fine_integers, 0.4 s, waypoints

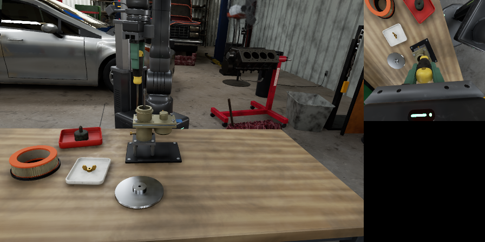R 283 -331 297, 0 0 -100, -44 90 0, 32. Base. Camera 862 -846 439, -56 73 -39, 77 63 7
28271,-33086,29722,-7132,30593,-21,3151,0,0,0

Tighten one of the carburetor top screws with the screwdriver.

28012,-32983,29725,-19149,24886,-1,2179,7,11,0
